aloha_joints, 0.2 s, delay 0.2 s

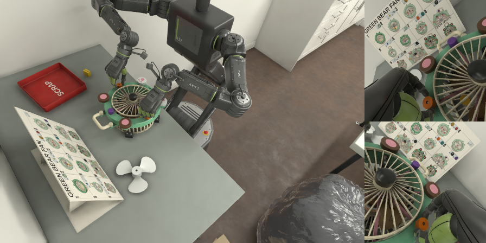R joints 100 36 -99 117 60 -75 81, 476 -82 131, -2 0 -100, 99 11 -2, 12, tips 19 28 124, 16 65 125, 6 45 63, -10 43 56, -22 42 51. L joints 78 44 -73 115 52 -86 66, 504 145 135, 0 0 -100, -100 2 0, 13, tips 14 -27 124, 16 -66 125, 6 -45 62, -10 -42 56, -22 -42 51. Torso joints 360. Base. Camera 954 625 962, -51 -34 -79, -67 74 12
[1.370, 0.768, -1.279, 2.007, 0.909, -1.505, 1.150, 0.14, 0.014, -0.027, 0.124, 0.016, -0.066, 0.125, 0.006, -0.045, 0.062, -0.010, -0.042, 0.056, -0.022, -0.042, 0.051, 1.745, 0.628, -1.731, 2.041, 1.044, -1.314, 1.407, 0.12, 0.019, 0.028, 0.124, 0.016, 0.065, 0.125, 0.006, 0.045, 0.063, -0.010, 0.043, 0.056, -0.022, 0.042, 0.051, 0.360, 0.000, 0.000, 0.000]

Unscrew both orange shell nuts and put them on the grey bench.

[1.347, 0.883, -1.242, 1.916, 1.239, -1.159, 0.414, 0.11, 0.015, -0.029, 0.124, 0.015, -0.064, 0.125, 0.006, -0.043, 0.074, -0.010, -0.040, 0.066, -0.021, -0.039, 0.060, 1.735, 0.425, -1.718, 1.932, 1.099, -1.710, 1.967, 0.00, 0.016, 0.038, 0.122, 0.016, 0.060, 0.124, 0.006, 0.044, 0.069, -0.010, 0.041, 0.061, -0.020, 0.040, 0.056, 0.360, 0.000, 0.000, 0.000]
